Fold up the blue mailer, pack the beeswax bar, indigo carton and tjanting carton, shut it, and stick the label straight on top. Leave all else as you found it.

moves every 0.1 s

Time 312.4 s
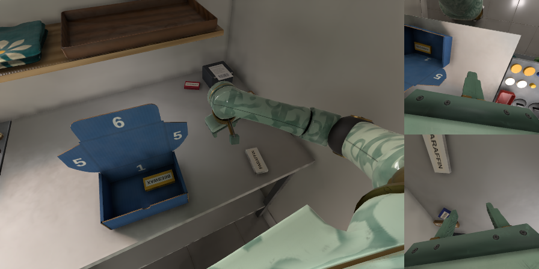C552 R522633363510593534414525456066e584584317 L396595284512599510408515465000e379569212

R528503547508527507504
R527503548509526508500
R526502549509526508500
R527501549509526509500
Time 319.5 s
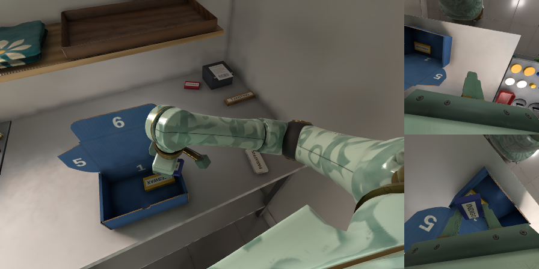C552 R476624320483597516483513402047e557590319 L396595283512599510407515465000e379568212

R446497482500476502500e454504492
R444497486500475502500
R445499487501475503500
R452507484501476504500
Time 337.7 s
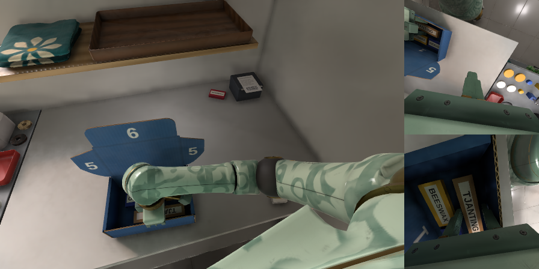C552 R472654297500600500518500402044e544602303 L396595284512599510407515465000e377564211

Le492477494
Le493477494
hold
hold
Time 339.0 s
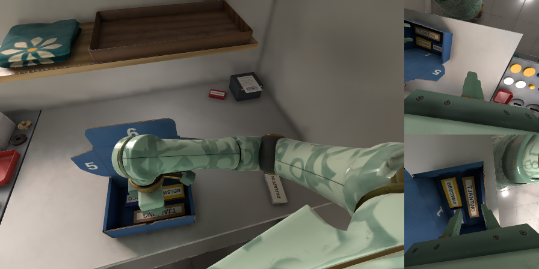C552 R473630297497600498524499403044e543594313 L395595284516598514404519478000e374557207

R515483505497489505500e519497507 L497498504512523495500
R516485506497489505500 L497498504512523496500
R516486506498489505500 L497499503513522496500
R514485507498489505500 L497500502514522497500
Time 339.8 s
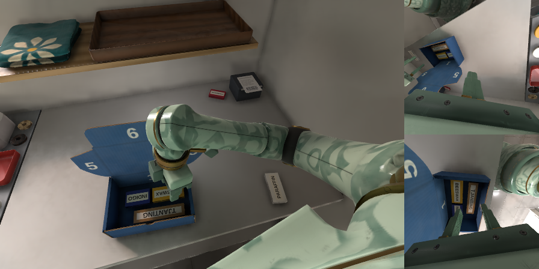C552 R482619302486599491547499412044e556592317 L393594286536589529410525536000e376562200

hold
B500500499
B498504492
B494510479
B490517463
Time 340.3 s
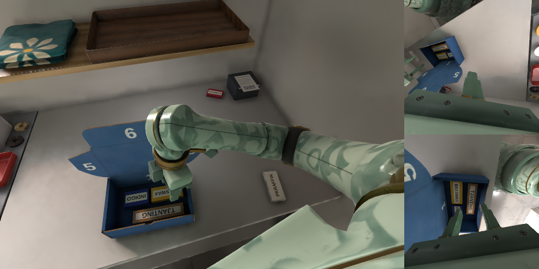C552 R482619302486599491547498412044e557592315 L393594286536589529410525535000e375562200

B487523449
B485528437
B483531430
B483533427
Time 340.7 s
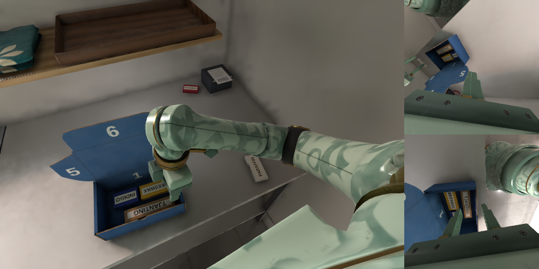C552 R482619302486599491547498412044e556592317 L393594287536589529410525535000e376562200

B483533427
B483532430
B484528437
R501500500 B487523448
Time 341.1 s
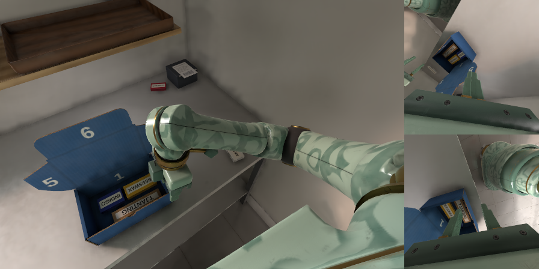C552 R482619302486599491547499412044e558592314 L393594287536589529410525535000e375562202

B491517462
B495510478
hold
hold
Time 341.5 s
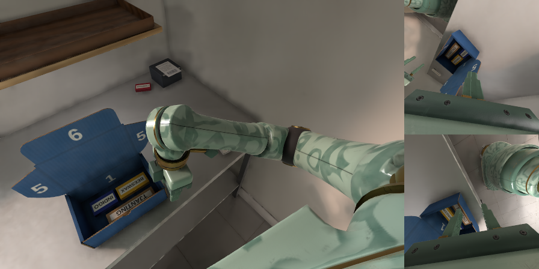C551 R482619302486599491547499412044e557592317 L393594287536589529410525535000e376562200

hold
hold
hold
R490490517500498501500 L499505504505506500510
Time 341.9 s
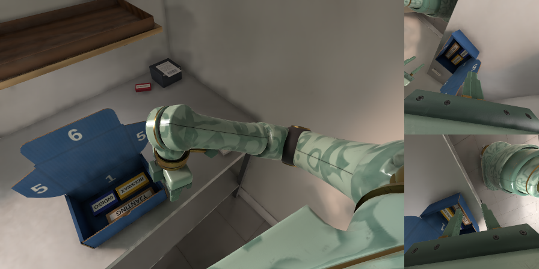C551 R482619302486599491547499412044e556592317 L393594287536589529410525535000e376562200

R481480534499496502497 L497511508509512499516
R477473542499495503500e480482514 L496516508511514499500
R478472542500496503500e480482512 L496516507512514499508
R480472542500496503500e480481512 L498516505512514500500
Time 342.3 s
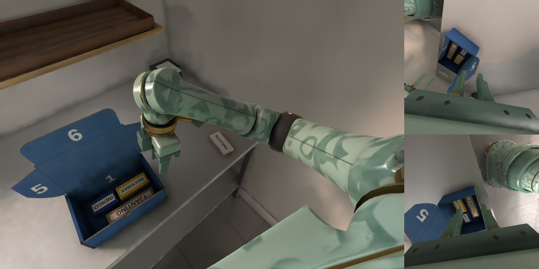C552 R474610317484598489553499415041e549585322 L391600290543583534419519555024e378568200

R481473543500496503500e479480511 L498516504512513500508
R481476545500495503500e477482508 L498517505513513500500
R480480546500495503500e474484504 L498516505513513500508
R478492543500496504500 L502512507513513501500
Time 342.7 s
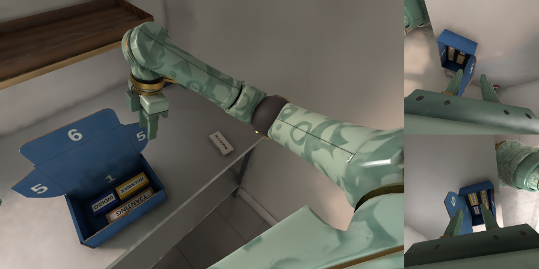C552 R465600336481597486558500419041e539577326 L391607292551576540431508572040e381575201

R478503538501496503500 L504508509513511501500
R486507522501498502500 L504504506508507501500
R495503508
hold
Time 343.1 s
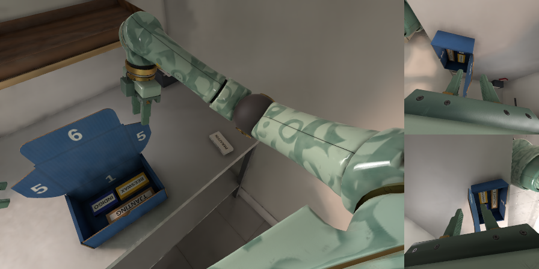C552 R460601346479597485561501421041e531575324 L392609294555572543439499580040e384579202

hold
hold
hold
R496516498500499500500 L511511506
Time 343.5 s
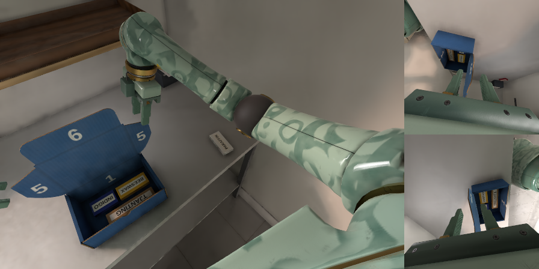C552 R459601346478597485561502421041e531575324 L392609294554572543439498579040e384579202

R493530496 L520522511
R493532495500499500500 L520524512
R495521497501500500460 L513516509501500500460
R498510498 L507507504
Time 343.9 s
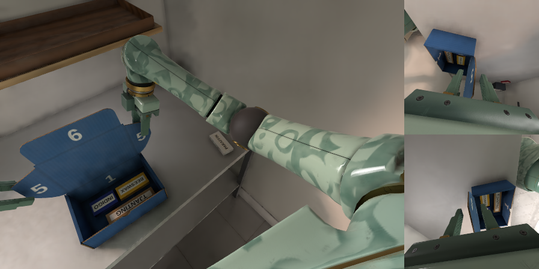C552 R457612345479597485562502422040e529581319 L399617299555572543440498580026e387585205

hold
hold
R500500499500502501500 L501500500500498500500
R502500497500511501500 L503500497500489500500
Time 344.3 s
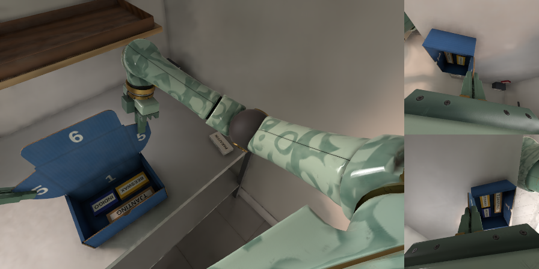C552 R457613345479597486562502421002e529581319 L399618299555572544439498579002e388585205

R504500493500520501500e511513495 L506500493500480501500
R504500491500526502500e513516493 L509501491501475501500e508507464
R504500490500527502500e513515493 L510501492501474500500e511507467
R503500491500527502500e512513493 L511501493501473500500e512508472
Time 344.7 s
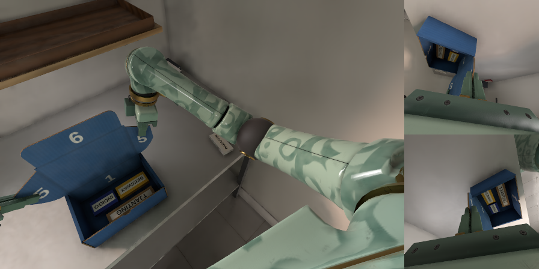C551 R458613342474596495532504405002e534587317 L402618296536571561416496555002e391588192

R503500491500527502500 L511501494501474500500e515510477
R502500490500527502500 L512502495502474500500e520516483
R501500490501527503500 L513502496502474500500e527523489
R500501490501527503500 L513502497502474500500e536529495
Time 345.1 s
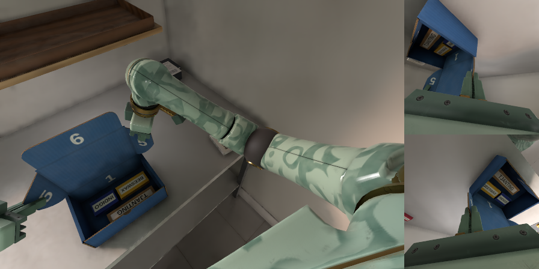C552 R459613338470595507493505400002e538592314 L406618294510569572402495518002e399594183

R499501490500527503500 L513503499503474499500
R499501490500527503500 L513503500503474499500
R498501490500527504500 L513503501503474499500
R498501491500526504500 L512503502504475499500
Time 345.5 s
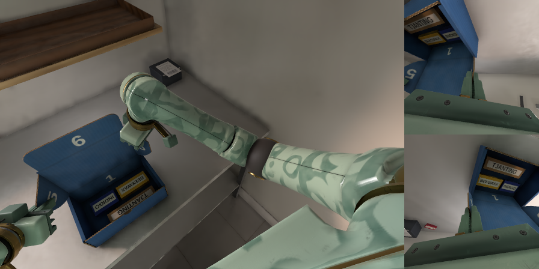C551 R459614335471594518460505409002e537596310 L411619294485565574401495484002e420608185

R497501491501525505500 L512504502504476499500
R498502490502524506500 L512505501506477500500
R498502490503523507500 L512505501507478500500
R499503491504519508500 L511506500507482501500
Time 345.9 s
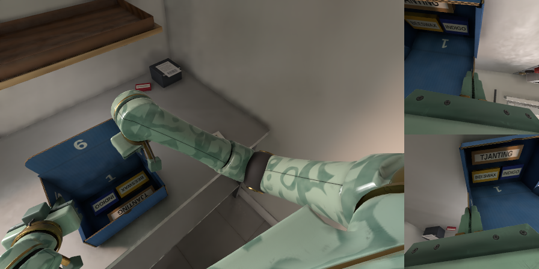C552 R458615331472591531429502429002e536600303 L415620294458559569414498450002e444615189

R500504492505514508500 L509507499508487502500
R503506492507509509500 L508508497509492504500e512498488
R504507491509506510500 L507510496510494506500e506497484
R505508491511504510500 L506511495511496507500
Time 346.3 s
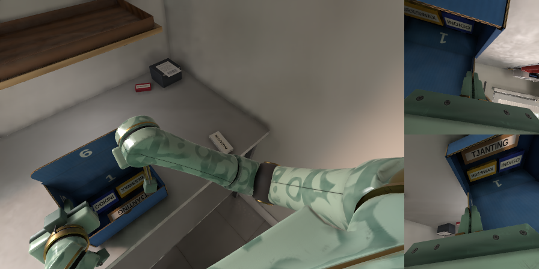C552 R459617327467583545417497445002e541604299 L418622293441544568425502434002e452614185

R506509491512502510500 L506512495512498507500
R506510492513500509500 L505512495511501508500
R506510493513498508500 L504512495511502509500
R506511494514497507500 L503513495510504510500
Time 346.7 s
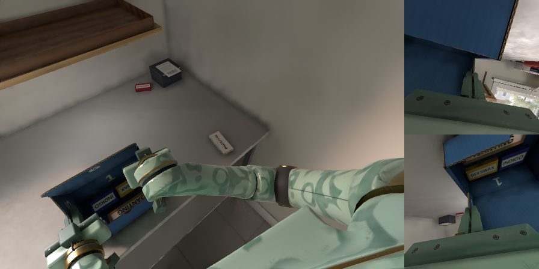C552 R461621324458570558417496445002e553606299 L420626292437526573425504434002e452612178

R506510495514496506516 L502512495509505511500
R503507497509497503500 L502509497505504507500
hold
R500500500500500500500
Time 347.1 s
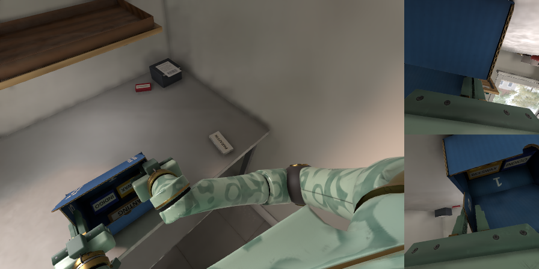C551 R462624322451557566420499440018e560605299 L421629290438509578421501438002e449611176

R501499500
R504496496
R508491490e504501498
R513486484
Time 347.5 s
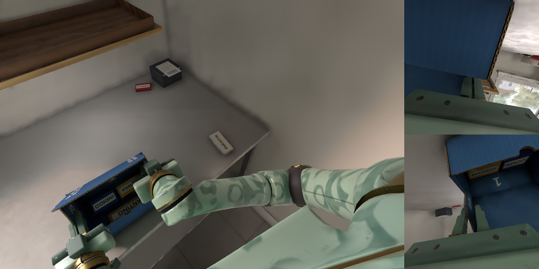C551 R464623320451557565420499440018e561606299 L421629290438509578422501438002e449611176

R516482483500499498500
R520481495499495491500
R522482509497491484500
R517481513497487480500e497491517
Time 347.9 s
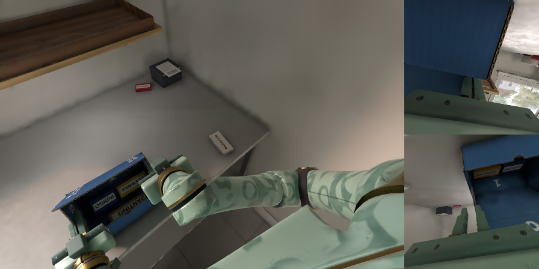C551 R471616317452562562423504437018e564606299 L421629290438509578421501438002e449611176

R510480510498485479500e486491517
R504479508499483479500
R502478507499482479500
R500477505500481479500
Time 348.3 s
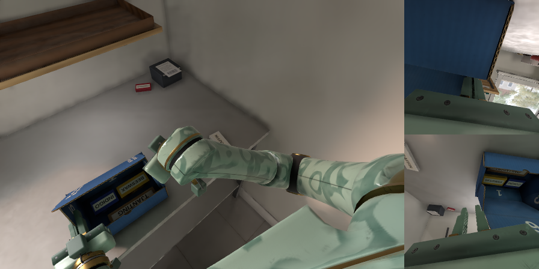C551 R475607321462578549446524419018e556602305 L421629290438509578422501438002e449611176

R497476502500479480500e471481523
R494475499500477481500e479458546
R494475498499476482512e487439557
R493481498498476482500e488438548
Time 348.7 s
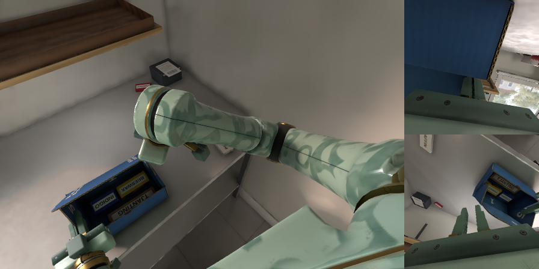C552 R473596321470588538483535408029e547587320 L421629290438509578422501438002e449611176

R488487497497476483513e484446533
R474493496497475484500e473457518
R462496496496475485512e463466507
R455498491496475487500e455479495
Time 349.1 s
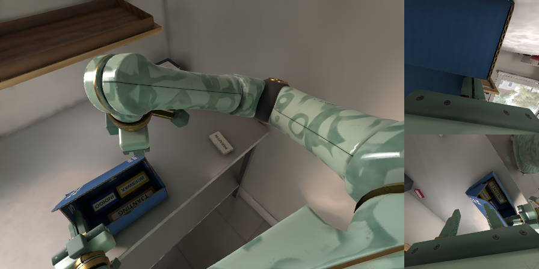C552 R465593320479594527520531407053e536568329 L421629290438509578422501438002e449611176

R455501484497476489500e453486488
R457506476498477492500e456493483
R462511474499481494500
R476509482499488497500
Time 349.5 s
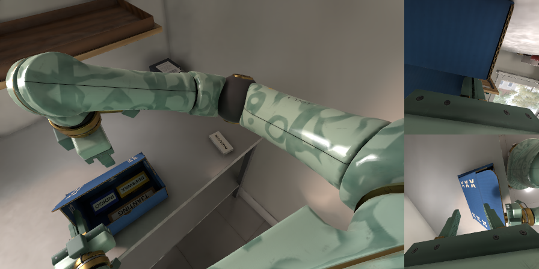C551 R445594312488598517556521420054e518564323 L421629290438509578421501438002e449611176

R491504492
hold
hold
R504503495
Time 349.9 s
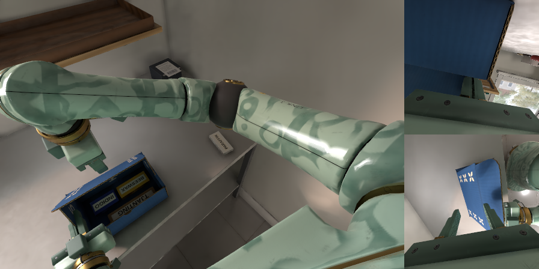C552 R443595310488598516560520422054e515564321 L421629290438509578422501438002e449611176

R508507489
R511511486
R510515487
R508520490
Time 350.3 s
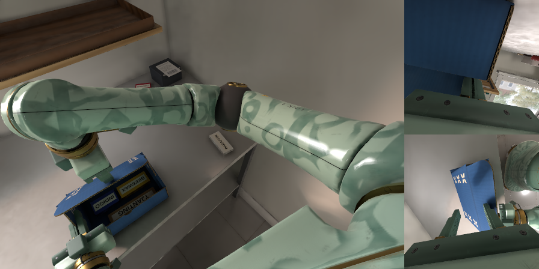C552 R447600305487598517559521422053e518567322 L421630290439509578421501438002e449611176

R506524493e506522492 L499500500
R502527497
R499526502
R496523507501500501500
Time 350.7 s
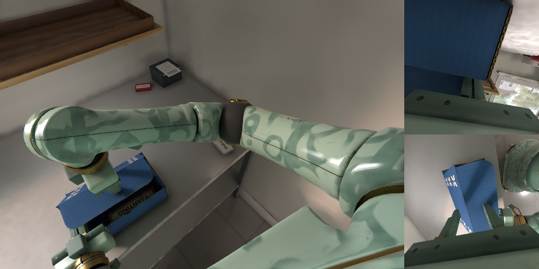C551 R448609303488598516560520422054e520575319 L421630290439510578421501438002e449611176

R494520509503500502496
R493515511505500503500
R492511511506500504490
R493507510507501505500
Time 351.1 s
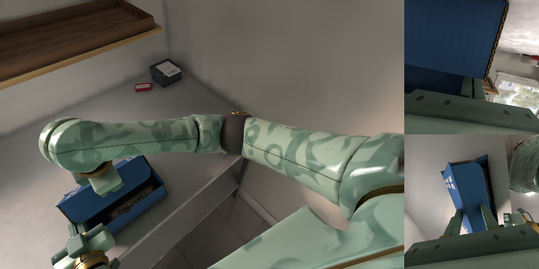C551 R446615307485597519559525423042e521580316 L420630290438510578422500438002e450611176

R494505508507501506500
R496502505505500504500
hold
R499501502
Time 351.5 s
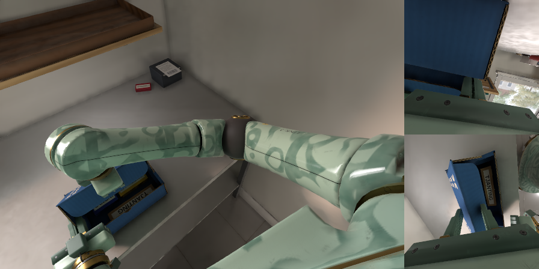C551 R444616309480594526558533425041e522582315 L420630290438510577422500437002e450611176

R499501502501501501489
hold
R500500501501500500500
hold
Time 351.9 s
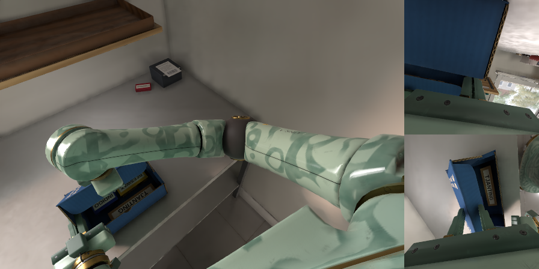C552 R444616309479594527557534425031e522582315 L420630290438511577422500437002e450611176

hold
hold
L501500499501501499514
hold
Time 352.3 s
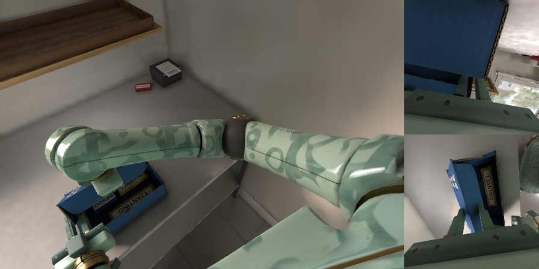C552 R444616309479594527557534426031e522582315 L421630290438511578422501438016e450611176

hold
hold
L504500496
L509498489
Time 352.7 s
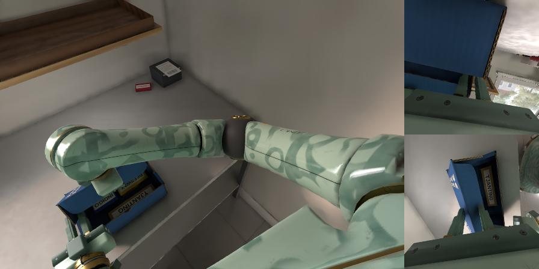C552 R444616309479594527557534426031e522582315 L421630289438510578422501438016e450611175

R501503498502500502500 L513497482
R504508495504500504500 L514497479
R506515492507501505500 L502496476
R507519491509501506500 L480493472
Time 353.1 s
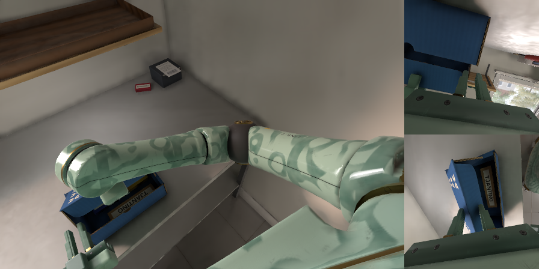C552 R445620307474590534555543428032e524585314 L424628280439511578421501438018e451607167

R506522492509500507500 L472492476e477487477
R506523493509500507500 L482495487
R505522494509500507500
R504521496508500506500 L500500501
